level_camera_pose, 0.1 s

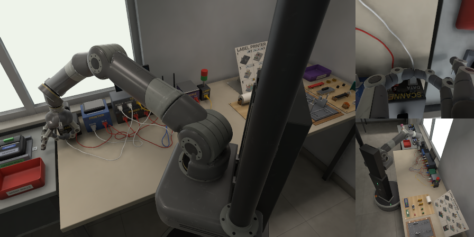R -578 779 822, -13 99 -3, -90 -13 -41, 0, tips 0 -15 159, 30 95 176, 0 7 161, -30 95 176. Base. Camera 816, -1 63 78, 100 2 0
R356695456487599497410487459000t500500500i500500500m500500500r500500500 B500500500

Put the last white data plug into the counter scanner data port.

R355695455488599496410487459003t500498498i500523486m500506499r500523486
